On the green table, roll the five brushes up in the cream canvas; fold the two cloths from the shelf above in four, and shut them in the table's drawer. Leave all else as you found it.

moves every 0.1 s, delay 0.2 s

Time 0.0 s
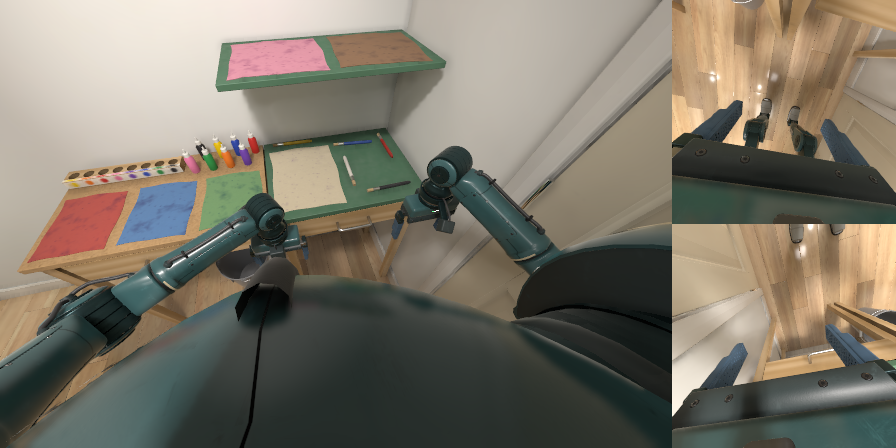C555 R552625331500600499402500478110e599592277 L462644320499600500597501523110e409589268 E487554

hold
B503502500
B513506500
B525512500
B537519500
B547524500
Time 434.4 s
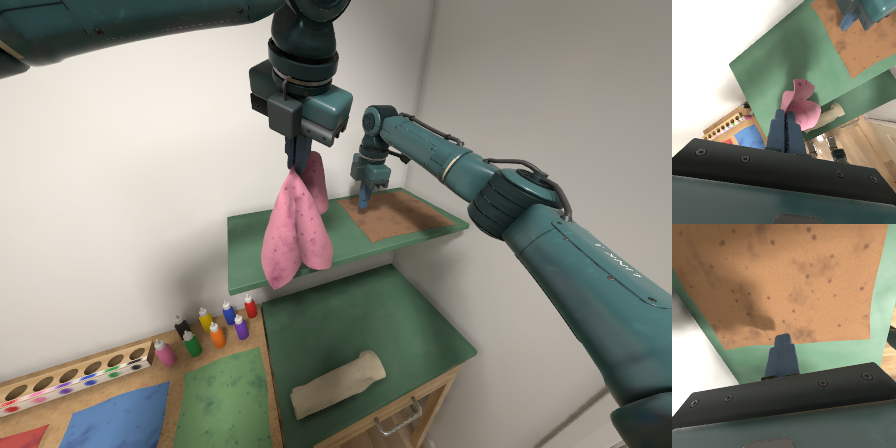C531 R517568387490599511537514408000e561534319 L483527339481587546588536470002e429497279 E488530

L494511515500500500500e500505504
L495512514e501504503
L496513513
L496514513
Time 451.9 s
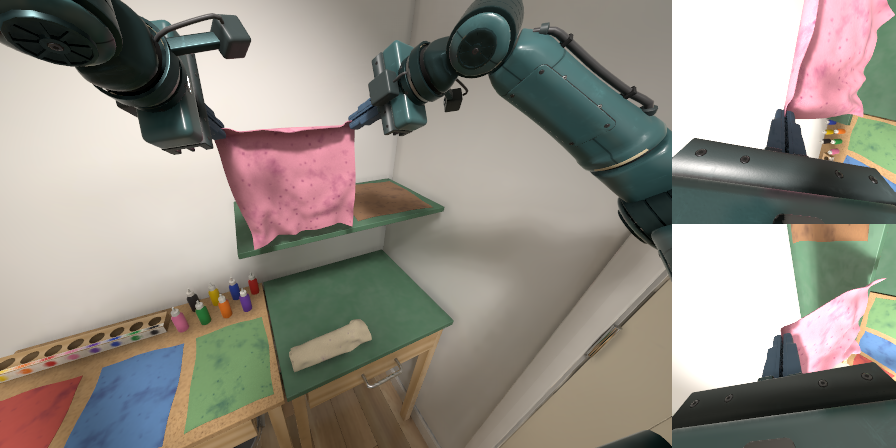C531 R507512363443547567519587455002e598528305 L454512341495547588518587454002e397489249 E488530

L499499501
R501500500
L500500500
hold
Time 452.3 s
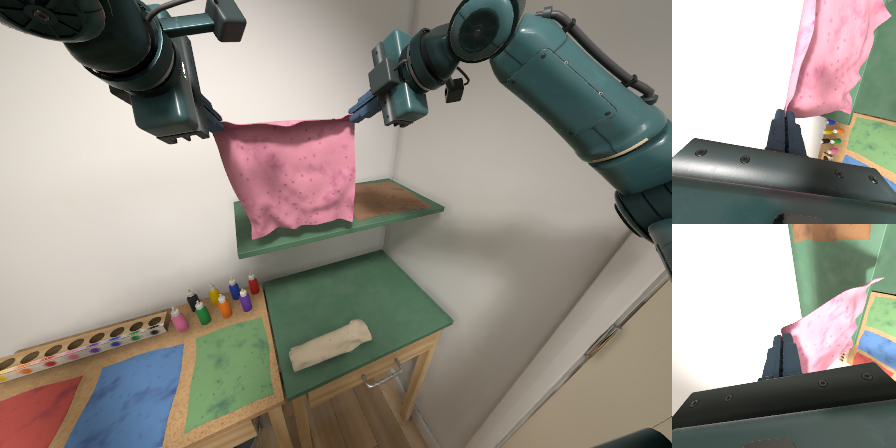C531 R507510364443548567519587454002e597526305 L454510342495548588519586453002e397489248 E488530

hold
hold
hold
hold
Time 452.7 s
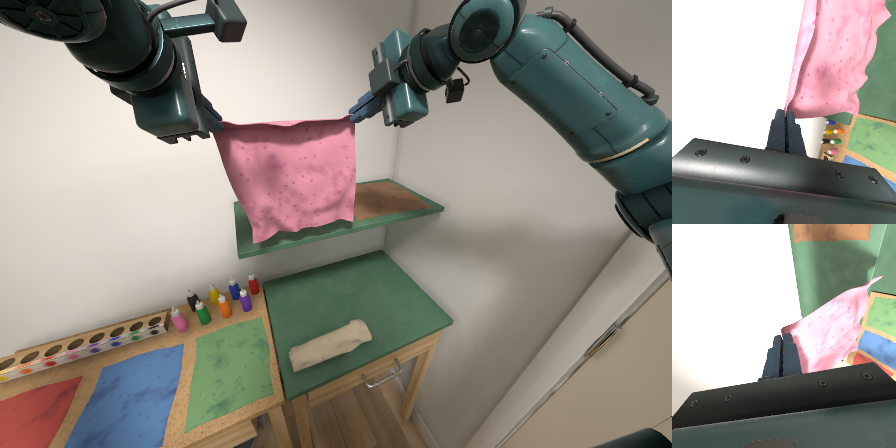C531 R507510363443548567519587454002e597526305 L454510342495548588519587454002e397489249 E488530

hold
hold
hold
hold
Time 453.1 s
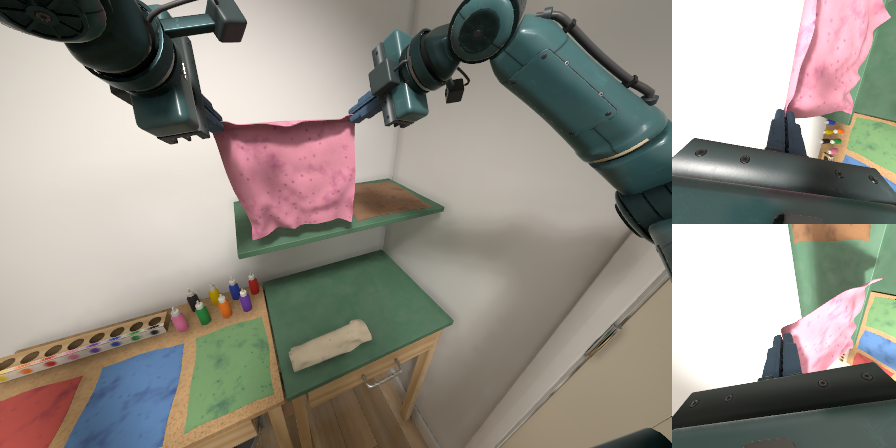C531 R507510363443548567519587454002e597527305 L454510342495548588519587454002e397489249 E488530

hold
hold
hold
hold
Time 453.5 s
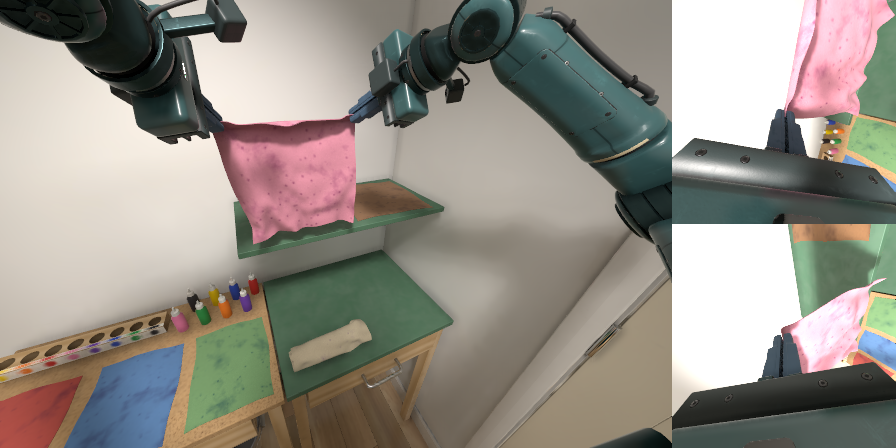C531 R507510363443548567519587454002e597527305 L454510342495548588519587454002e397489249 E488530

hold
hold
hold
hold
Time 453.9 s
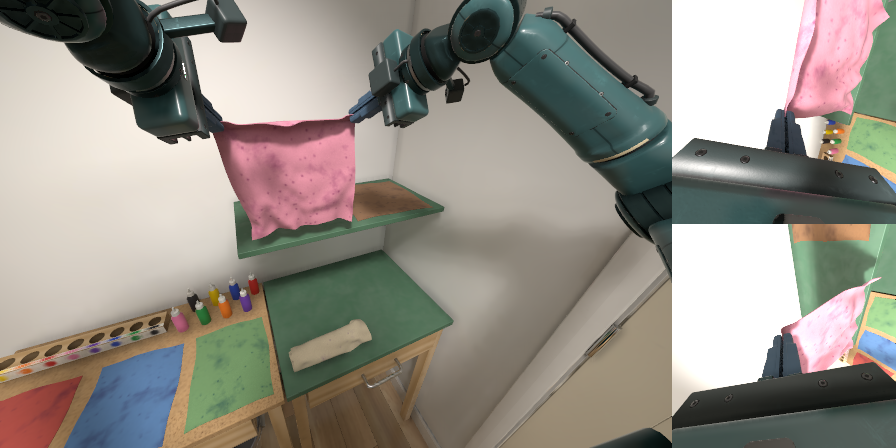C531 R507510363443548567519587454002e597527305 L454510342495548588519587454002e397489249 E488530

R500502499 L500501499
R501503498 L500503498
R502506497 L501506496
R502508496 L502508495
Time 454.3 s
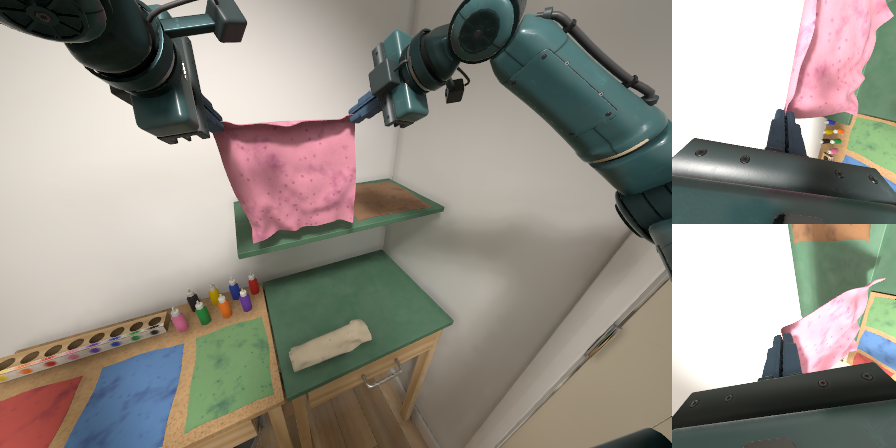C531 R507511363443548567519587454002e597527305 L454511341495548588519587454002e396489248 E488530

R502510495 L502510495
R502511494 L502510495500499501500
R502512495 L502511495e503497499
R502512496 L502512496
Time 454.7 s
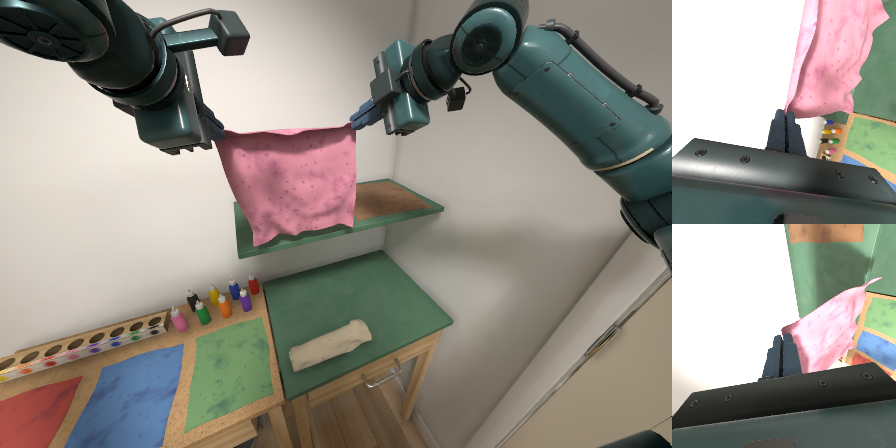C531 R508514361443548567519587454002e599529304 L454514340495548588519587454002e396489248 E488530

R502513497499501500500 L501513497
R501514499 L500514499
R499514502 L499514502
R498512505 L498512505499500500500
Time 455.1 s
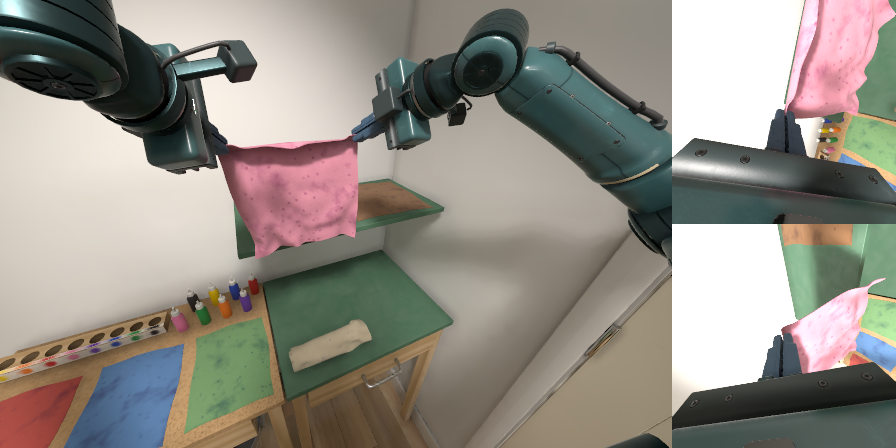C531 R508520360443548567518587453002e602532303 L455519338494548588518587454002e396489249 E488530

R496509510500500499500 L496509510
R494506515499500499500 L494506515499500499500
R492504519 L492504518498500499500
R492503520498500499500 L491503520
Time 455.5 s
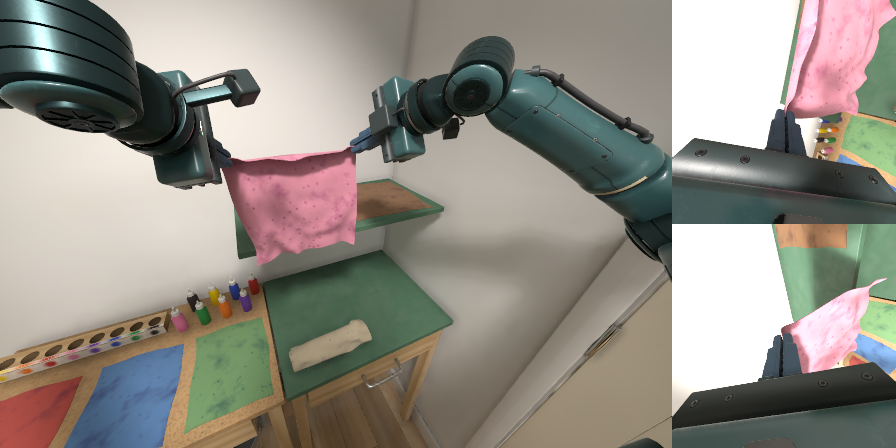C531 R508524362444548567519586453002e601533303 L454524340494548587518587453002e395491251 E488530

R492503520 L492502520499500499500e503503507
R493503519 L492503519499499499500
R493505519499501500500 L493505518
R493506518e489497506 L493507518498500500500
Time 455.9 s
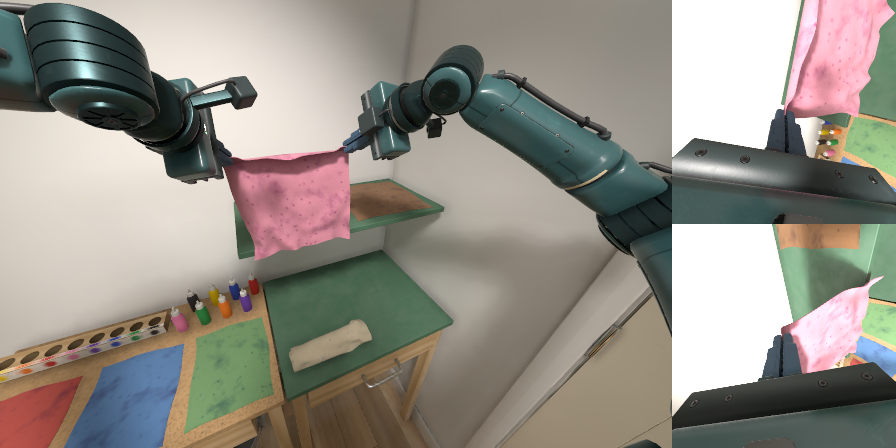C531 R504525370444551566520585451002e596533307 L451525348495550586520585451002e396493254 E488530

R493508518499500499500 L493508518
R493508517499500499500 L493508517499500499500
R493509517 L493509517499500499500
R493509517499500500500 L493509517
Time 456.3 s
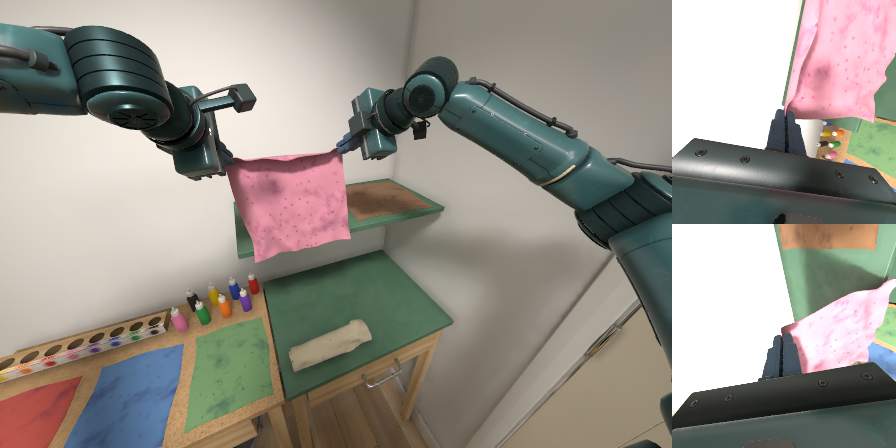C531 R501528379445552565521584450002e590533311 L448528357495552585520584450002e397496259 E488530

R494510517 L493510517499500500500
R494511517499500499500 L493510516499500500500
R494511516499500499500 L493511516499500499500e503505508
R494512515 L493513515499500499500
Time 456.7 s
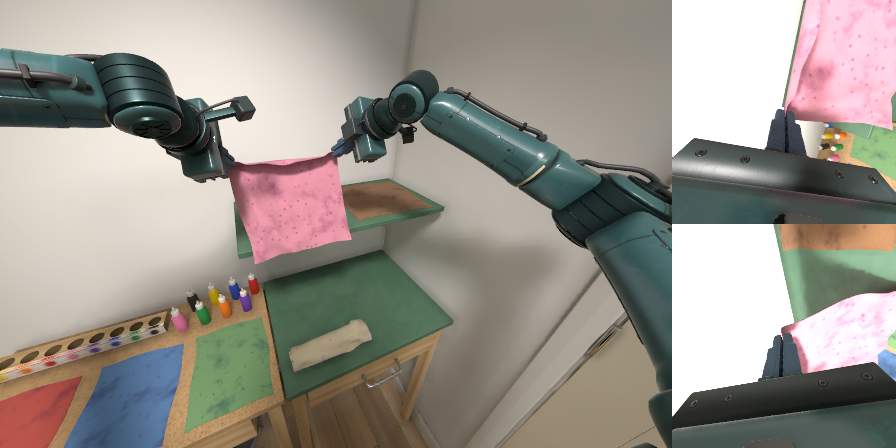C531 R498532385444553564521583449002e586534313 L445532364495553584521583449002e397498262 E488530

R494514514499501500500 L494513514
R494515514498501500500 L495514514499500500500
R494514514 L495515514499500500500
R495514514499500499500 L494515514499500499500
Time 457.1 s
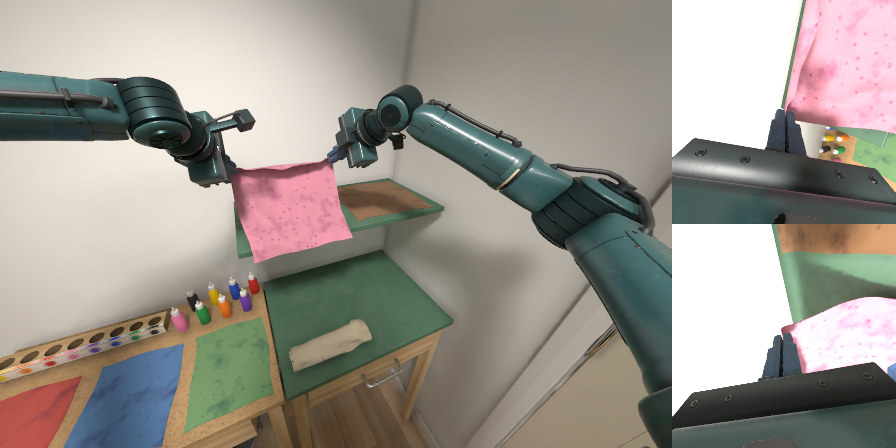C531 R495538392445554563521582447002e580536315 L442537371496555584521582447002e398502267 E488530

R495514513499500499500 L494514513499500499500
R495513512 L495513512
R496510509 L497510509499500500500
R498507506 L498506506
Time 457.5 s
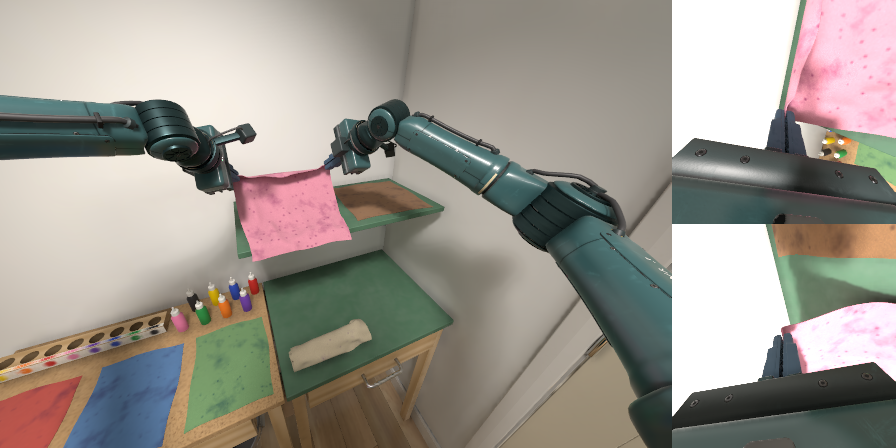C531 R493544398445556562522581446002e576538317 L440544377496556583522581446002e399506271 E488530

R499503503499500500500
hold
hold
L500500500
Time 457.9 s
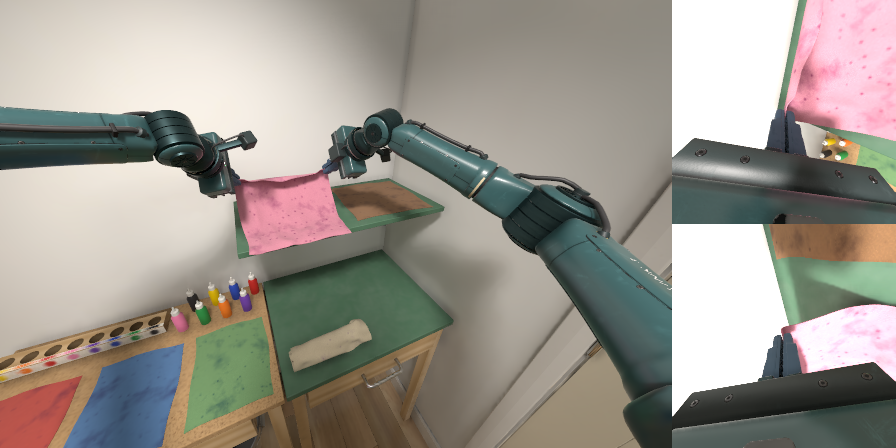C531 R492546400445556562522581446002e574539318 L439546379496556582522581446002e399507272 E488530

hold
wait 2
R502501498 L501502498
R503503496501500500500 L502503496500499500500
R504505493502501500500 L503505492501499501500
